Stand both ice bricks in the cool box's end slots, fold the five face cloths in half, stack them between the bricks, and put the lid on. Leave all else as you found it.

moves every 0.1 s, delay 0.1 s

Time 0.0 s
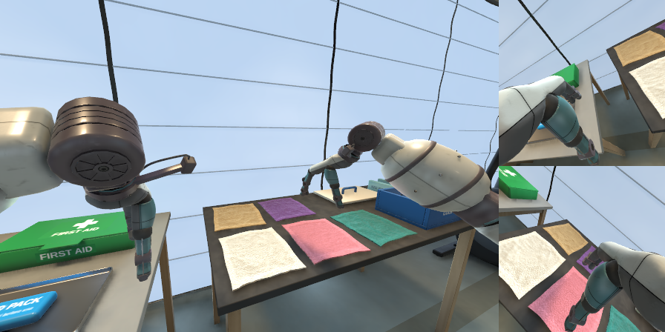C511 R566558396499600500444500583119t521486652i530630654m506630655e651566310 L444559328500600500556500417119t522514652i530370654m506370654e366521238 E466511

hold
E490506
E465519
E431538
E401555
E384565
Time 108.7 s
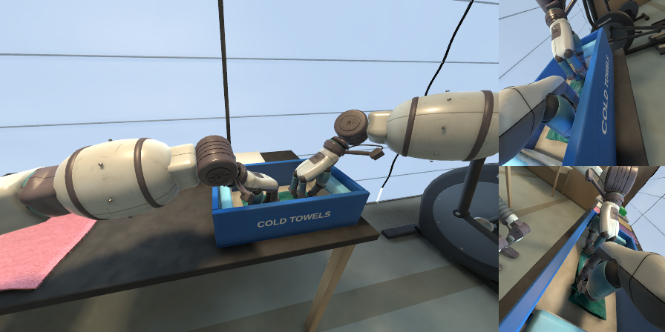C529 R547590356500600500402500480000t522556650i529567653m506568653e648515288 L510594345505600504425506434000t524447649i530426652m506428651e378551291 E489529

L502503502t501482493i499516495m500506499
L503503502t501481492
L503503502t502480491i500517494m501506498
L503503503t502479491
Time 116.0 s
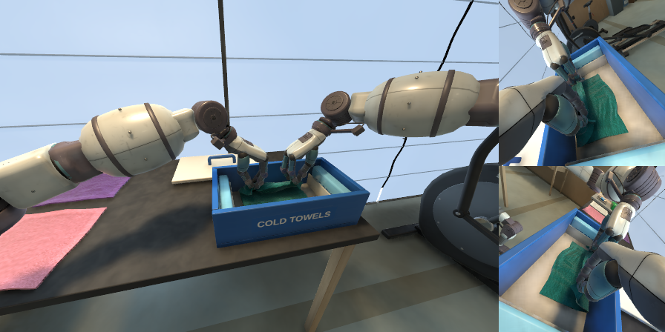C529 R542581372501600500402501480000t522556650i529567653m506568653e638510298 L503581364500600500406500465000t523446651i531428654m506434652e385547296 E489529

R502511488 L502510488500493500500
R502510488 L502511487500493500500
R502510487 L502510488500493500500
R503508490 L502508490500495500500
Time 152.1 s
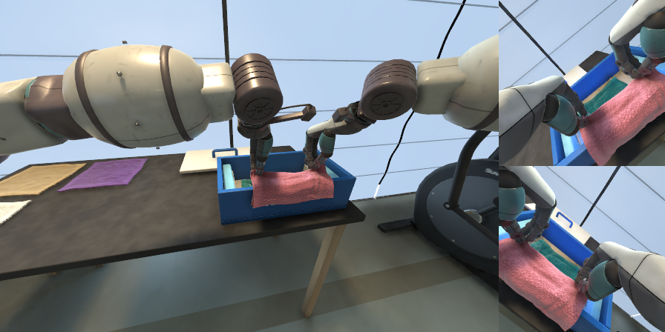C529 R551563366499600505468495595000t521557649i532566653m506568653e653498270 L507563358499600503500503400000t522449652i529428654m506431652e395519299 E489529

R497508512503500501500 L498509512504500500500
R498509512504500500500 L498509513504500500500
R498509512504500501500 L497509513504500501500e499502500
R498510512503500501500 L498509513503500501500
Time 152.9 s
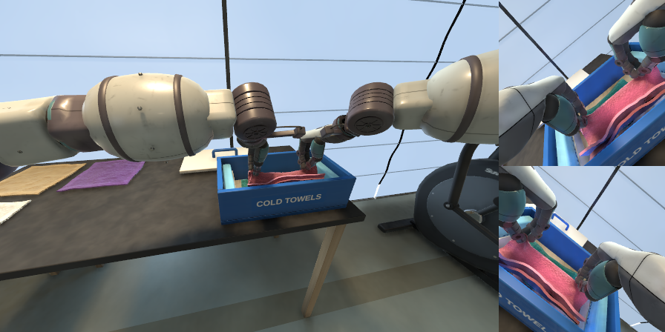C529 R549570376498599514469486594000t521557649i532566653m506568653e650499276 L505570368498599513500513401000t522449652i529428654m506430652e395523300 E489529

R498510511504500501500 L498510512504500501500
R498510511 L498510511504500501500
R499508509503500500500 L499509509
R499506506 L498507507502500500500e500500500
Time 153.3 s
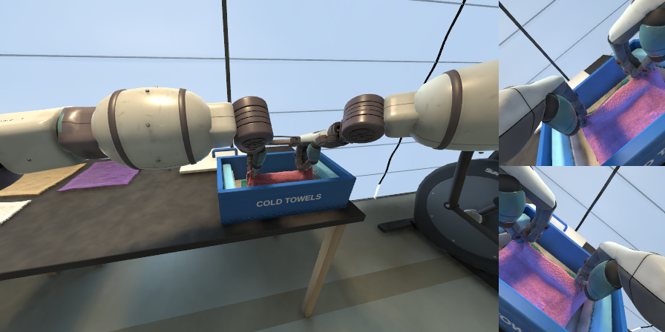C529 R548574381497598517469483593000t521557649i532566653m506568653e649500278 L504574373497598518500518402000t522449652i529428654m506430652e395526301 E489529

R499503502 Le500500500
R500501501501500501500
hold
hold
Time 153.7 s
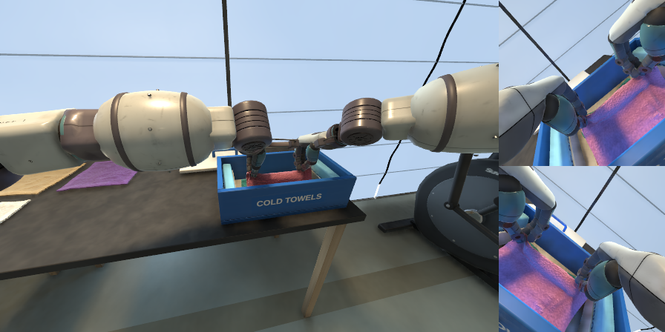C529 R548574382496598520469480593000t521557649i532566653m506568653e649501279 L504574374497598519500519402000t522449652i529428654m506430652e395526301 E489529

hold
R499502501 L500502502501500500500
R498504503501500500500 L499503504502500500500
R497506506502499500500 L498506506503500501500
R497507508503499500500 L497508508503500501500
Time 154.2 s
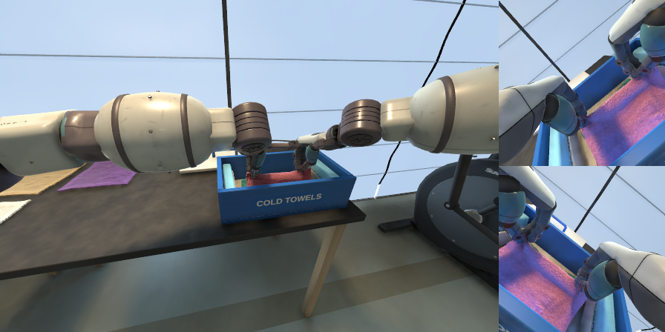C529 R548575383496598520469480593000t521557649i532566653m506568653e648501280 L504575375497598520500520402000t522449652i529428654m506430652e395527301 E489529

R497508509503500501500 L497509509503500501500
R497509509504500501500 L497509509503500501500
R497509509504500501500 L498509509504500500500
R497509508504500501500 L498509508504500500500i500522491e500502500
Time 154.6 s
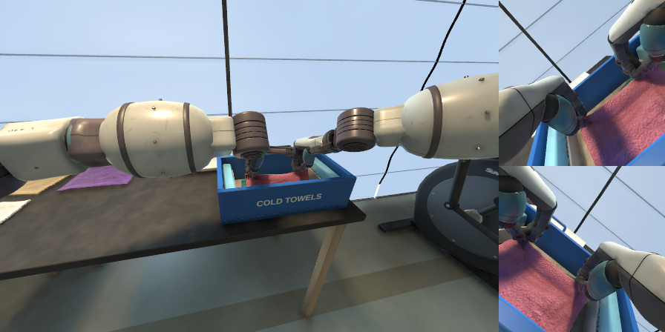C529 R547578386496597524469476592000t521557649i532566653m506568653e648503282 L503578378495597524499524403000t522448652i529428654m506430652e395529301 E489529

R498509508503500501500 L498509508504500501500e502502501
R498509508503500501500 L498508509504500501500
R498509509503500501500 L498510508503500500500
R498509509503500500500 L497509509503500500500
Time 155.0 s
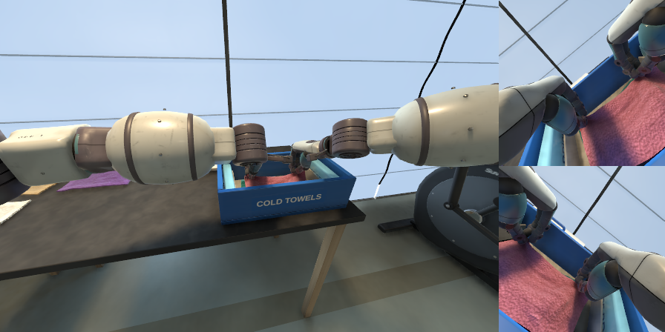C529 R546582390495596528469471591000t521557649i532566653m506568653e647506285 L502582382494596529499529404000t522449652i529428655m506430652e395531302 E489529

R498509509503500500500 L498509509503500501500
R498509508503499501500 L499509508503500501500
R499508507 L499508507
R500506505502500500500 L499506505502500500500
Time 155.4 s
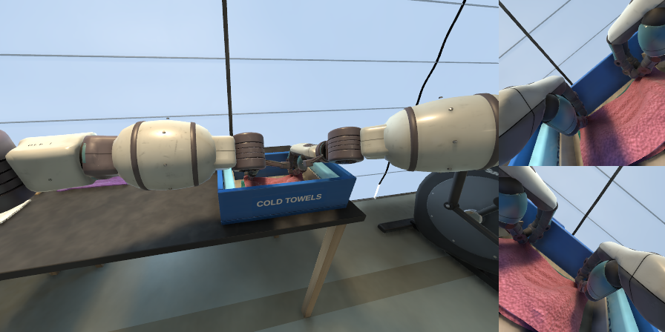C529 R545586393494595532469468589000t521557649i532566653m506568653e646508288 L501586386494594533499533405000t522448652i529428655m506430652e395534302 E489529

hold
hold
hold
L500500500
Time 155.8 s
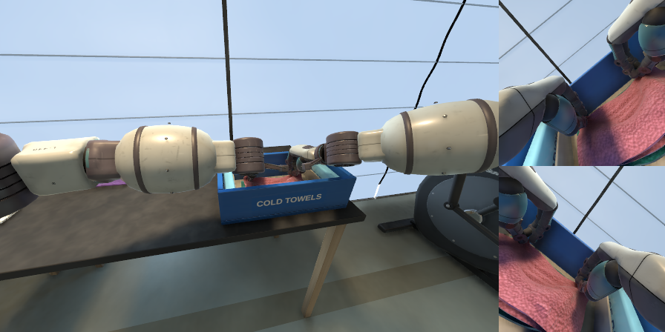C529 R545587395494594534469466589000t521557649i532566653m506568653e646509288 L501587387494594534499534406000t522448652i529428655m506430652e395535302 E489529

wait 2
Rt504520491
R500499499t503513494i498489495m500495498 L500499499t502481492i501517493m500505498
R501499498t501497500i498499499m500501500 L501499498t500497499i501507498m500500501
R501498498t500488503i499504501m500503501 L501498498t499507501i501501500m500497502
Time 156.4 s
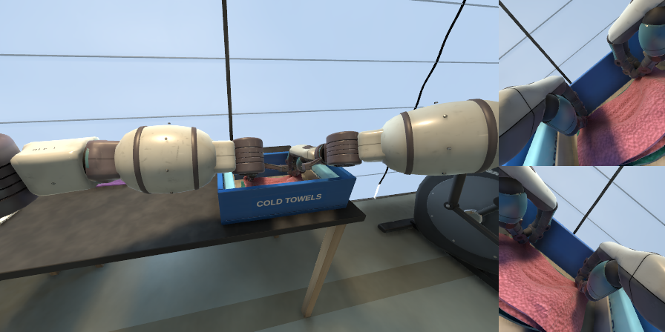C529 R545587394494594534469466589000t521557650i532567653m505568653e646509288 L501587387494594534499534406000t522449652i530428655m506430653e395535302 E489529

Rt500483504i500508502m500508502 L500499498t499512501i500496500m500493501
R500499498t501488504i499506502m500505502 L500499498t499508501i500498500m500497501
R500499498t500492501i499506501m500505501 L500499498t500507501i500496500m500497500
R500498498t500495500i499506500m500505500 Lt500505500i500495500m500496500e501495500
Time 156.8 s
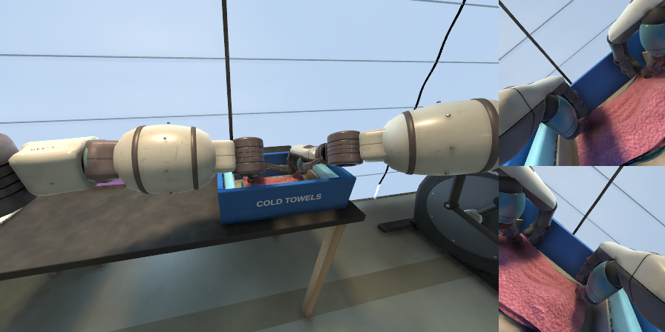C529 R545587394494594534469466589012t521542653i531573655m506575654e646509288 L501587386494594534499534406013t521458653i530426655m506425654e395535302 E489529

L500499499t500504500
hold
hold
hold
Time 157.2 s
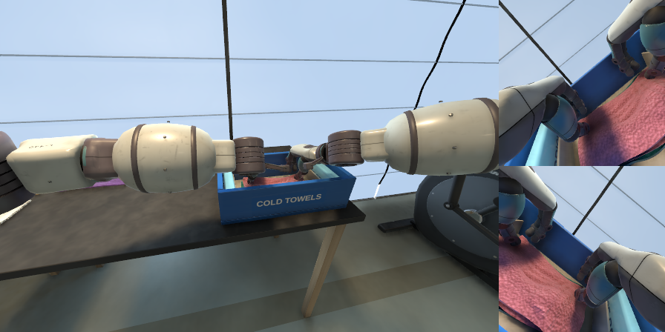C529 R545586393494594534469466589022t521537653i530579655m506580655e647509287 L501586386494594534499534406022t521463653i530421655m506421654e395534302 E489529

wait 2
R500496500t500499500i500501500 L500495500t500501500i500499500m500499500
R500490499 L500490499499500500500t500502500i500498500m500498500
R501483498499500500500t500497500i500502500m500502500 L501483498m500498500
R501479497497500500500t500499500i500501500m500501500 L501479497497499500500t500502500
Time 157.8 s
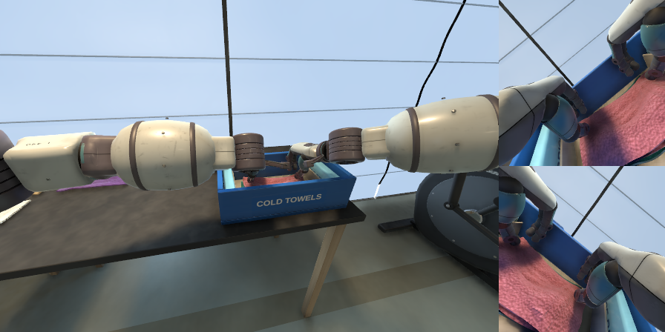C529 R545583393494594533469466589024t521536653i530580655m506580654e647508286 L501583385494594534499534406025t521464653i530419655m506419654e395532301 E489529

R502477497493500499500t500498500i500502500m500502500 L500477497493499499500t500502500i500499500m500498500e502483499
R503478497489500498500i500501500 L499476497489499497500t500502500i500498500
R504477496487500497500t500498500i500502500m500502500 L498477495487500497500
R504479494487500497500i500501500e490475496 L498479493487500497500t500501500m500499500
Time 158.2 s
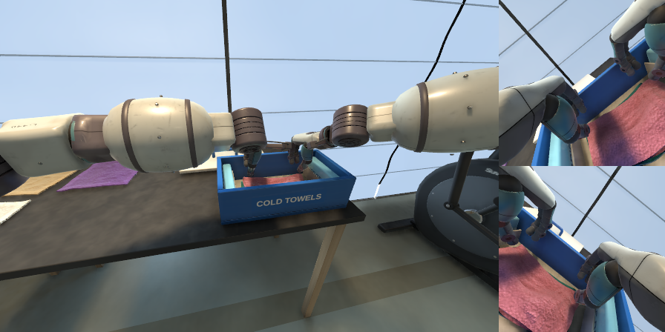C529 R546575391495597523468476592027t521534653i530582655m505582655e645500284 L501575384496597523501523403028t521466653i530418655m506418654e395527301 E489529

R504482495489500498500 L498482493489499498500
R504488496492500499500 L499487495492499499500
R503494498 L501494497
R501498499 L500498500
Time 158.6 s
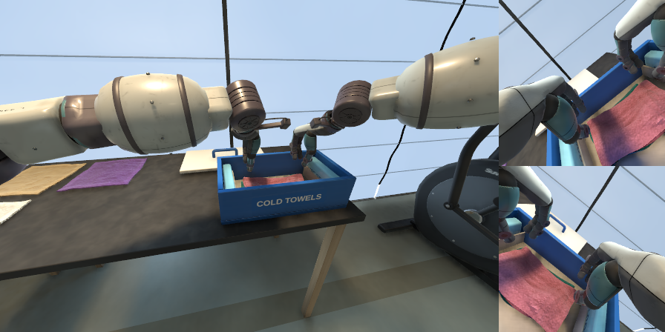C529 R547569389497599510467490594029t521533653i530583655m505583655e642493283 L501568380498600510502510400029t521467653i530417655m506417654e396523301 E489529

hold
hold
R496494503498500499500 L496494502498500499500
R492487506496499499500 L492487505497499499500
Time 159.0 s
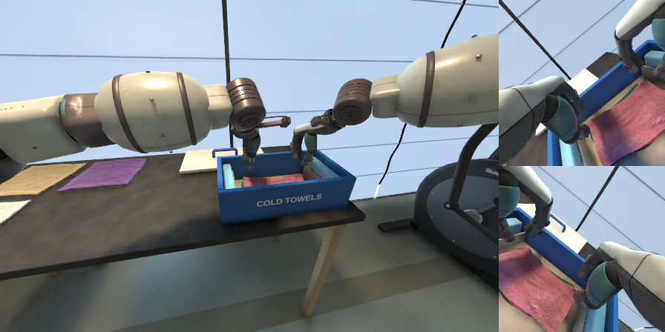C529 R547568389498600509467491594029t521533653i530583655m505583655e641492283 L500568380498600508502508400029t521467653i530417655m506417654e396523301 E489529

R484480511494498498500 L484480509495498498500e495489495
R478479514493498498500 L478479512493498498500
R472482516495499498500 L472482515
R469489518497499499500 L469490517497500499500
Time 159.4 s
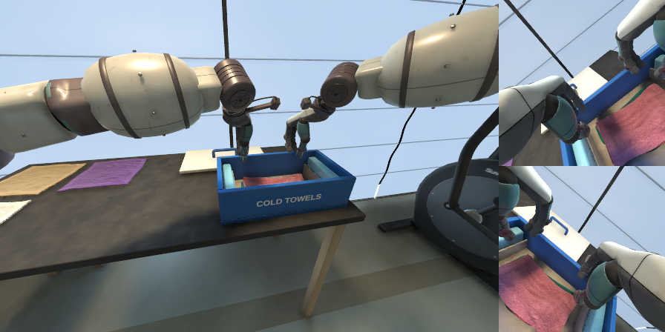C529 R541560393500600501465499594029t521533653i530583655m505583655e634486288 L494560384500600501504501400029t521467653i530417655m506417654e394520299 E489529

R468494519 L467495517499500500500
R467496519500500500500 L467496517e485501491
R467497518e471496521 L468497516e487500492
R468498517e477507523 L468497516e488502493
